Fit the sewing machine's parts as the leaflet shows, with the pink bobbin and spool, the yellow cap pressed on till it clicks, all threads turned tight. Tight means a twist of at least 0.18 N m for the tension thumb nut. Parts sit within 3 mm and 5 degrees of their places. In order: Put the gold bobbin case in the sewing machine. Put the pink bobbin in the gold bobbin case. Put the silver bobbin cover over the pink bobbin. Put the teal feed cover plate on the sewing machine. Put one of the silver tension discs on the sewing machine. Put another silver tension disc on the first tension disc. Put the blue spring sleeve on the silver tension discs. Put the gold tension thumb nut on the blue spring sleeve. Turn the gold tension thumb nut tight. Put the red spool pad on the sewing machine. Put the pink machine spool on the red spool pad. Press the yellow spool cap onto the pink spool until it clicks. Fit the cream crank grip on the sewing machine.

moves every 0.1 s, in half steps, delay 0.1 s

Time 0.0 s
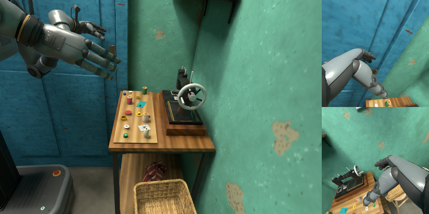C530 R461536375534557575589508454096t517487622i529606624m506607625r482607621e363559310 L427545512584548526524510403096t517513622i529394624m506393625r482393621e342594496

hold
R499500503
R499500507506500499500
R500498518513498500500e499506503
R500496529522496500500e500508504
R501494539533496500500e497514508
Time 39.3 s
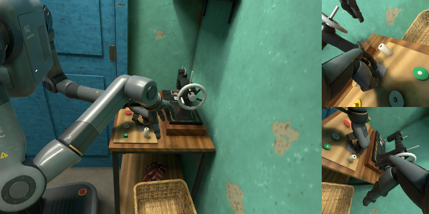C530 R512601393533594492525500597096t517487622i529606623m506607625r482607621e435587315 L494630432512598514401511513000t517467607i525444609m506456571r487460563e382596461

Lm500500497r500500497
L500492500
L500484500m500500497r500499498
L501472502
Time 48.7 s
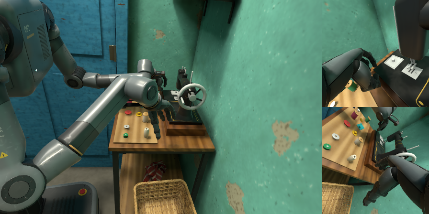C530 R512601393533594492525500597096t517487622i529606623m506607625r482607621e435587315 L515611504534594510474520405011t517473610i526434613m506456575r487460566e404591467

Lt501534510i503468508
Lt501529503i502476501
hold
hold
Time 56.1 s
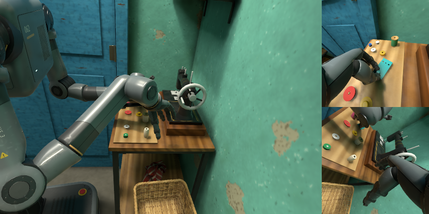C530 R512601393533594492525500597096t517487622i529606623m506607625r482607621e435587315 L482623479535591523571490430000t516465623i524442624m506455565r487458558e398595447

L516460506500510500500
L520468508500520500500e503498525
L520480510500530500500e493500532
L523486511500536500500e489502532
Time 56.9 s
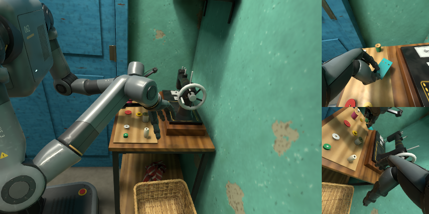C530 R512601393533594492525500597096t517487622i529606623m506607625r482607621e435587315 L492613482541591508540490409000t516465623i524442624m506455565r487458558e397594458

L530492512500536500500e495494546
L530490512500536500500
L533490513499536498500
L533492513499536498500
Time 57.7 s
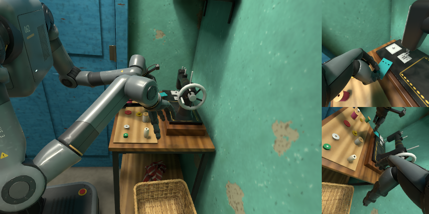C530 R512601393533594492525500597096t517487622i529606623m506607625r482607621e435587315 L506609487539591486487490401000t516465623i524442624m506455565r487458558e398591473

L530492512499536498500e504484536
L528494511500532500500
L522498509500530500500
L516512506500520500500
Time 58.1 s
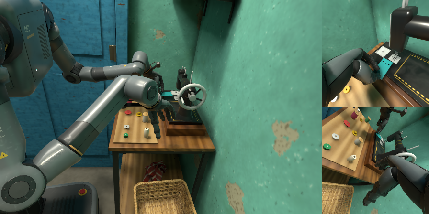C530 R512601393533594492525500597096t517487622i529606623m506607625r482607621e435587315 L512608489534591476462490408000t516465623i524442624m506455565r487458558e399588479

L509522505499508498500
L505518502
L500506500500500500500
hold
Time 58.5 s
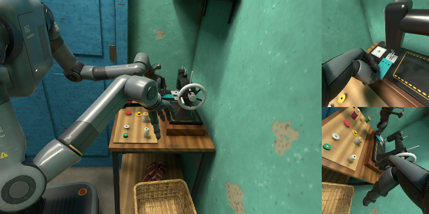C530 R512601393533594492525500597096t517487622i529606623m506607625r482607621e435587315 L514611490533591474456490411000t516465623i524442624m506455565r487458558e399587480

hold
hold
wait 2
L512500501496502500500
L523500502491502500500
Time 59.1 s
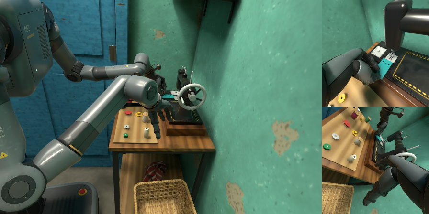C530 R512601393533594492525500597096t517487622i529606623m506607625r482607621e435587315 L514611490532591473455489411000t516465623i524442624m506455565r487458558e399587480

L530498503
L532498502497500499500
L532498502
L529500504500500500500
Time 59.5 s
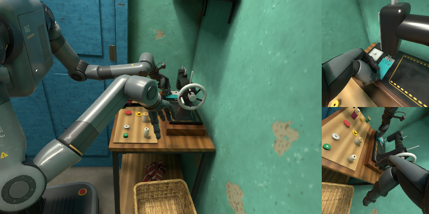C530 R512601393533594492525500597096t517487622i529606623m506607625r482607621e435587315 L521611490533589469455486412000t516465623i524442624m506455565r487458558e406586479

L519504502
L509508500
L502510499
L498510501
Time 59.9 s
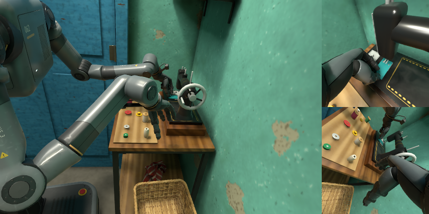C530 R512601393533594492525500597096t517487622i529606623m506607625r482607621e435587315 L524613491532590469455486412000t516465623i524443624m506455565r487458558e408585479

L496508502
L496504502
L502500499
L506500495
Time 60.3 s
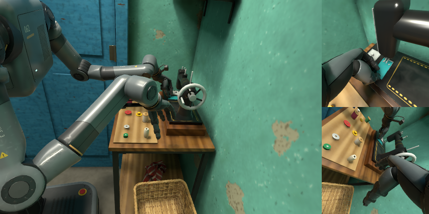C530 R512601393533594492525500597096t517487622i529606623m506607625r482607621e435587315 L524614491533590470455486412000t516465623i524443624m506455565r487458558e408585479

L503498496
L498498501t501496499i500504499
Lt501499500i500501500
Lt500501500i500499500
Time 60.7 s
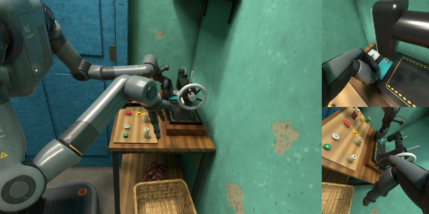C530 R512601393533594492525500597096t517487622i529606623m506607625r482607621e435587315 L524613491533590470455486412000t516465623i524442625m506455565r487458558e408585479

Lt500501500i500499500
Lt500502500i500498500
Lt500503500i500498500
Li500497500
Lt500503500m500501504r500501503
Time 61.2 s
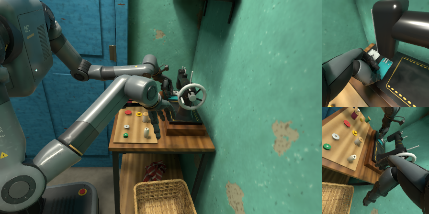C530 R512601393533594492525500597096t517487622i529606623m506607625r482607621e435587315 L524613491533590470455486412005t516469623i525439625m506455565r487458558e408585479

Li500498500m500500506r500501505
Lt501502500i500498500m500500506r500501505
Lm500500505r500501505
Lm500501504r500501504
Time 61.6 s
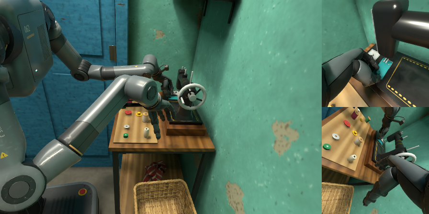C530 R512601393533594492525500597096t517487622i529606623m506607625r482607621e435587315 L524613491533590470455486412008t517471623i525437625m506456572r487459564e408585479

hold
hold
L487480502501498502500t500506500i501494500e494498510
L472464507501494502500t500509500i501490500
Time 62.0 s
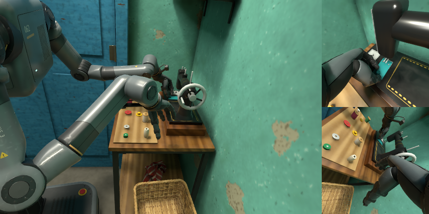C530 R512601393533594492525500597096t517487622i529606623m506607625r482607621e435587315 L523612491532590470455486412010t517472623i525435625m506457574r487460566e407585480

L441478515504488505500
L413502521507482506500t500505500
L398516524508480507500i500499500
L395518526506478508500
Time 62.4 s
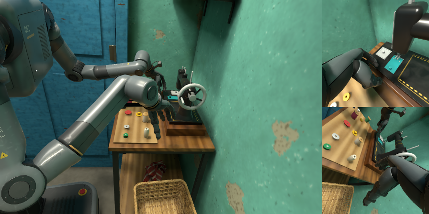C530 R512601393533594492525500597096t517487622i529606623m506607625r482607621e435587315 L509610494533592476465489407022t517480623i526427625m506457574r487460566e400587480

L395518526506478508500e420510498
L397518525509478509500e420506498
L396520523509478509500e421502493
L396520523507478510500
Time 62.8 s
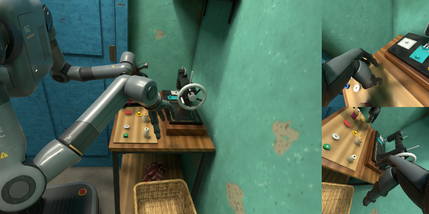C530 R512601393533594492525500597096t517487622i529606623m506607625r482607621e435587315 L484614500530595488483493402022t517480623i526427625m506457574r487460566e378590478

L398518524506480508500
L407520524506480508500
L437532517505486506500
L469540506
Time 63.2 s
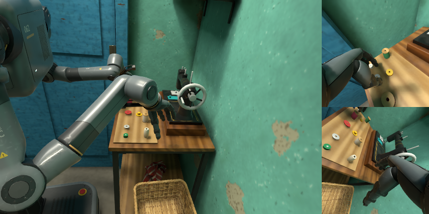C530 R512601393533594492525500597096t517487622i529606623m506607625r482607621e435587315 L466618504527596495496496400022t517480623i526427625m506457574r487460566e366589475

L489528501501498502500
hold
hold
hold
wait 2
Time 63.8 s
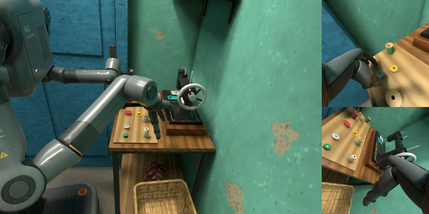C530 R512601393533594492525500597096t517487622i529606623m506607625r482607621e435587315 L464623505525597496497497400022t517480623i526427625m506457574r487460566e362589474

hold
L500500500
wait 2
L500510500t500499500
L501520497t500495499i499504499m500500499r500500499e497498504
L501524497t500498500i500501500m500499501r500500501
L500520500t500498500i500501500m500499500r500499500
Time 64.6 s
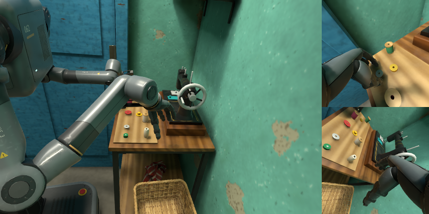C530 R512601393533594492525500597096t517487622i529606623m506607625r482607621e435587315 L464625504525597496497497400019t517478623i526429624m506457574r487460566e362589474

Lt500496500i500503500m500500498r500499498
L497504499t500501500i500499500m500500501r500499500
Lt500497500i500504500m500500499r500500499
L500500500t500500501i500500501m500500501r500501501
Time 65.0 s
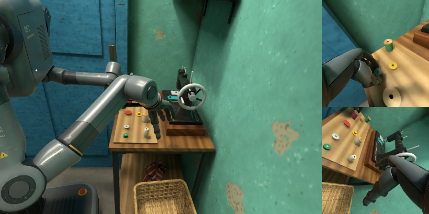C530 R512601393533594492525500597096t517487622i529606623m506607625r482607621e435587315 L464627504525597496497497400017t517476623i526430624m506456574r487459566e361589474

Lt500497500i500503500r500501501
Lt500496500i500504500m500500501
Lt500495500i500505500
Li500504500
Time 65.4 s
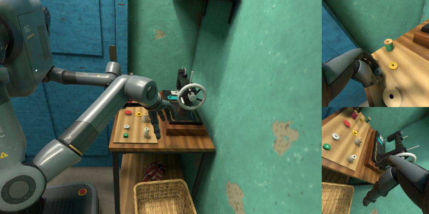C530 R512601393533594492525500597096t517487622i529606623m506607625r482607621e435587315 L464627505525597496497497400012t517473623i525433625m506456575r487460567e361589474

Lt500499500
Lt500497499i500503499m500500499r500500499
Lt501496499i500505499m500500497r500500497
Lt501494499i500506499
Lm500500497r500500497
Lm500500497r500500497
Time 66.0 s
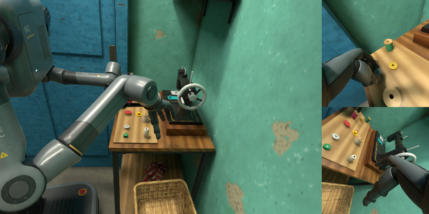C530 R512601393533594492525500597096t517487622i529606623m506607625r482607621e435587315 L464627505525597496497497400010t517472624i525436625m506456572r487460564e361589474

Lm500500497r500500497
Lm500500497r500499498
L500496500
L500488500
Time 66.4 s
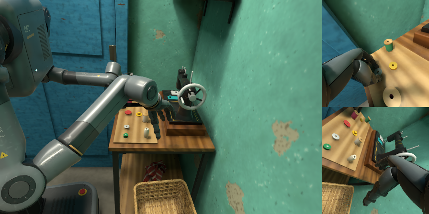C530 R512601393533594492525500597096t517487622i529606623m506607625r482607621e435587315 L464627505525597496497497400010t517471624i525436625m506456568r487459561e361589474

L502478499m500500499r500499499
L504470498
L519458493500506500500
L543448484500514500500
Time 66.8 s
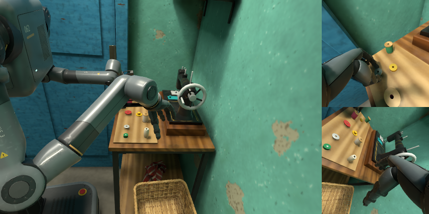C530 R512601393533594492525500597096t517487622i529606623m506607625r482607621e435587315 L465622504525597496497497400010t517471624i525436625m506456567r487458560e363589474

L561440475500522500500e555500527
L572436470500526500500e567498530
L576434468500526500500e575496527
L578434468500526500500
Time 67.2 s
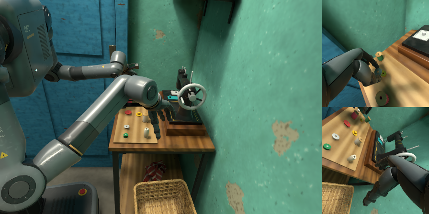C530 R512601393533594492525500597096t517487622i529606623m506607625r482607621e435587315 L478609499524597492481497402009t517471624i525436625m506456567r487458560e377589480

L576436468500526500500
L578434468500526500500
L577434466499526498500
L575436467499526498500
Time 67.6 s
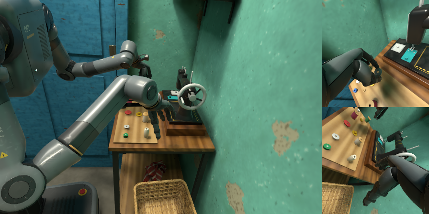C530 R512601393533594492525500597096t517487622i529606623m506607625r482607621e435587315 L495595492522597488462497407009t517471624i525436625m506456567r487458560e395586483

L576434468500526500500
L576434468500526500500e583464512
L578434468499526498500
L576436468499526498500
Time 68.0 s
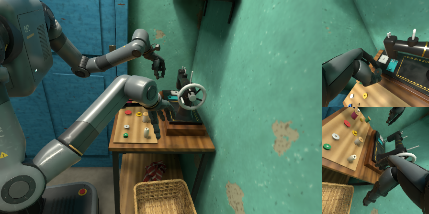C530 R512601393533594492525500597096t517487622i529606623m506607625r482607621e435587315 L511581485519597484445497417009t517471624i525436625m506456567r487458560e413579485

L575434467500526500500
L575434467500526500500
L574436469499526498500
L569442472499524498500
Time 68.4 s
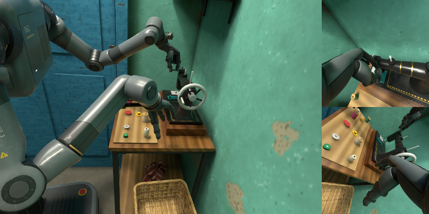C530 R512601393533594492525500597096t517487622i529606623m506607625r482607621e435587315 L528567478515597480430496429009t517471624i525436625m506456567r487458560e430568484

L553462477499518498500
L532496487499510498500
L515514495499504498500
hold
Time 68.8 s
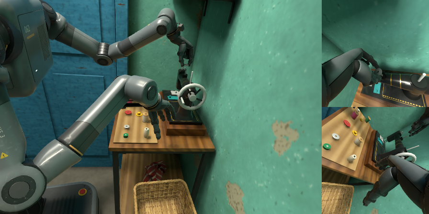C530 R512601393533594492525500597096t517487622i529606623m506607625r482607621e435587315 L538562474513597478422496438009t517471624i525436625m506456567r487458560e436563482

hold
hold
hold
hold
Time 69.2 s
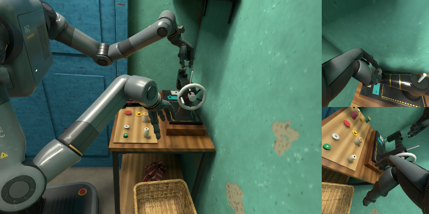C530 R512601393533594492525500597096t517487622i529606623m506607625r482607621e435587315 L538563474514596478422497438009t517471624i525436625m506456567r487458560e436563482

hold
L498508501
L497516499
L499518498
L500514500
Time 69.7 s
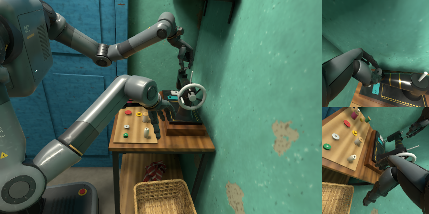C530 R512601393533594492525500597096t517487622i529606623m506607625r482607621e435587315 L538565474514596478422497438009t517471624i525436625m506456567r487458560e435564482

hold
L500502500
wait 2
L500510500
L500522500
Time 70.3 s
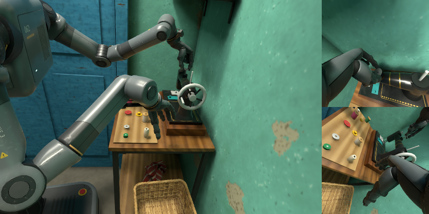C530 R512601393533594492525500597096t517487622i529606623m506607625r482607621e435587315 L538566474514596478422497438009t517471624i525436625m506456567r487458560e434565482

L500528500
L500524500t500496499i499504499
L498516501t500499500i500501500
Lt500501500i500499500
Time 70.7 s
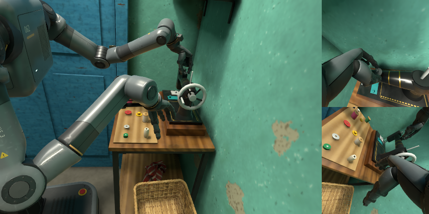C530 R512601393533594492525500597096t517487622i529606623m506607625r482607621e435587315 L538572474514597478422496438010t516471624i525436625m506456567r487458560e433567481

Lt500502500i500499500
Lt500502500i500498500
Lt500503500i500498500
Lt501505500i501494500m500500501r500500501
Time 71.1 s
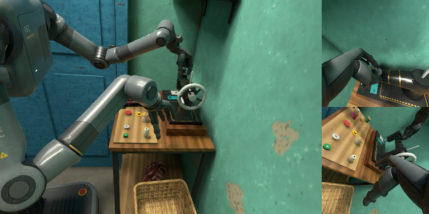C530 R512601393533594492525500597096t517487622i529606623m506607625r482607621e435587315 L538572474514596478422497438012t516473624i525434625m506456567r487458560e432567481

Li500496500m500500504r500501504
Lt500503500m500500505r500501505
Lm500500505r500501505
Lm500500504
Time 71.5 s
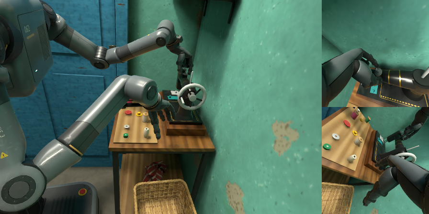C530 R512601393533594492525500597096t517487622i529606623m506607625r482607621e435587315 L538572474514596478422497438019t517478624i526429625m506456571r487459563e432567481

hold
Lr500500501
hold
hold
L499472498
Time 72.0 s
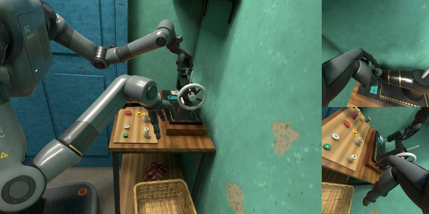C530 R512601393533594492525500597096t517487622i529606623m506607625r482607621e435587315 L538572474514596478422497438019t517478624i526429625m506456574r487460566e432567481

L495448498502502499500t500501500i500499500e513478509
L481446498504512498500t500502500i500498500
L465464497505522497500
L450486493506530495500
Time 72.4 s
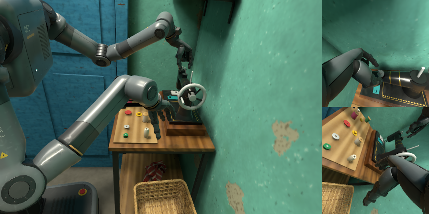C530 R512601393533594492525500597096t517487622i529606623m506607625r482607621e435587315 L534562473513597479417499444022t517480624i526428625m506456574r487459567e432565484

L439508484508534494500
L444520480508536494500
L456526477508536494500
L465526477509536496500
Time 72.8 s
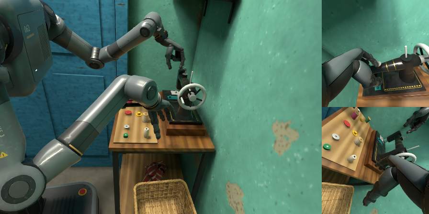C530 R512601393533594492525500597096t517487622i529606623m506607625r482607621e435587315 L523566469513598482406507468022t517480624i526427625m506456574r487460567e421572488

L468526475509536496500
L468528475508536494500
L466530474508536494500
L465532472508536494500
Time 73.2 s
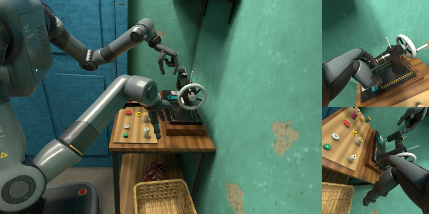C530 R512601393533594492525500597096t517487622i529606623m506607625r482607621e435587315 L516572464513598486401513495022t517480624i526427625m506456574r487459567e412576491

L463534469508536494500
L463536469506536495500
L463536469506536495500
L463536469508536494500
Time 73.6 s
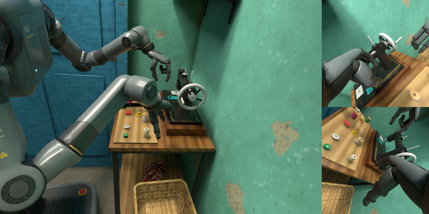C530 R512601393533594492525500597096t517487622i529606623m506607625r482607621e435587315 L508579457514598489404516522022t517480624i526427625m506456574r487459567e403578493

L463536469508536494500
L463536469508536494500
L463534469508536494500
L463534469509536496500
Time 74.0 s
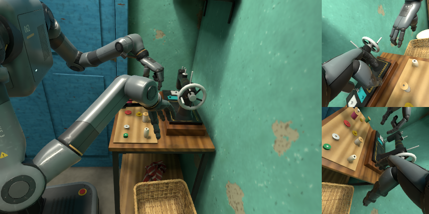C530 R512601393533594492525500597096t517487622i529606623m506607625r482607621e435587315 L500587450516598491414518548022t517480624i526427625m506456574r487459567e395579495

L462536467509536496500
L463536469508536494500
L461536470508536494500
L461534470508536494500
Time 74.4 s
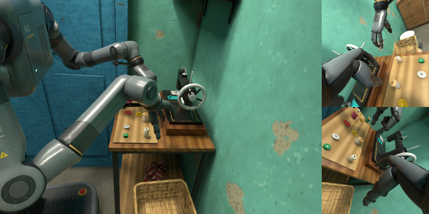C530 R512601393533594492525500597096t517487622i529606623m506607625r482607621e435587315 L492594443519598494431517571022t517480624i526427625m506456574r487459567e390578497

L462536467508536494500
L463536469508536494500
L463536469508536494500
L463536469508536494500
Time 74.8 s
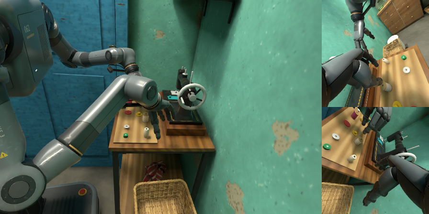C530 R512601393533594492525500597096t517487622i529606623m506607625r482607621e435587315 L484602436522597495454515587022t517480624i526427625m506456574r487459567e387576499

L461534470508536494500
L464536471508536494500
L467538472509534496500
L474542479507526497500
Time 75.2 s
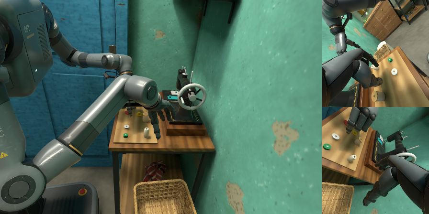C530 R512601393533594492525500597096t517487622i529606623m506607625r482607621e435587315 L476610430525597495479510597022t517480624i526427625m506456574r487460567e387575500

L482548484505516497500
L489552492502508499500
L494548496
L497530499
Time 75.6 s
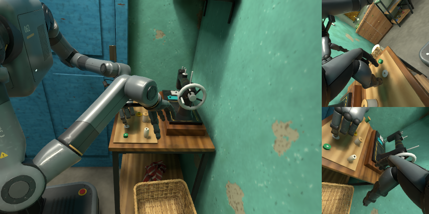C530 R512601393533594492525500597096t517487622i529606623m506607625r482607621e435587315 L474620428526597495487508599022t517480624i526427625m506456574r487459567e386576499

L500510500
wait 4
L500498500
hold
hold
